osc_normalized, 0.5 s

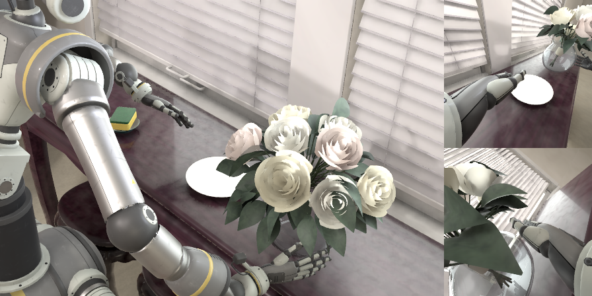R 476 -565 770, 86 49 12, 50 -87 0, 36, tips 58 74 72, 28 118 84, 5 128 87, -19 119 85, -40 100 74. L 538 -15 800, -36 -59 -72, -85 53 -1, 29, tips 57 -74 72, 27 -111 90, 5 -121 95, -18 -111 91, -39 -94 79. Camera -383 -1218 1725, 58 60 -55, 73 -68 2

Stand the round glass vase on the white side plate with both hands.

[0.130, -0.036, 0.003, 0.000, 0.000, 0.000, 0.18, 0.000, 0.000, 0.000, 0.000, -0.010, 0.004, 0.000, -0.026, 0.025, 0.000, -0.011, 0.012, 0.000, -0.013, 0.013, -0.067, -0.703, 0.011, -0.350, 0.322, 0.232, 0.48, -0.027, -0.020, -0.006, -0.007, 0.045, 0.027, 0.000, 0.024, 0.020, 0.007, 0.050, 0.041, 0.013, 0.040, 0.033]
